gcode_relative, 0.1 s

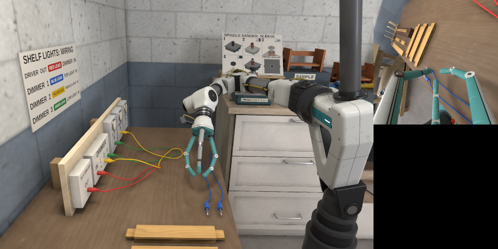R 480 -22 73, 10 74 -67, -9 -66 -74, 26, tips 0 -20 199, 17 10 200, -17 10 200. Base. Camera 542 757 529, -2 -94 -35, -100 1 3

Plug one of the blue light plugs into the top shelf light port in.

G91 G1 X-3.2 Y4.7 Z-4.7 A-0.1 B0.0 C1.1 S26.5
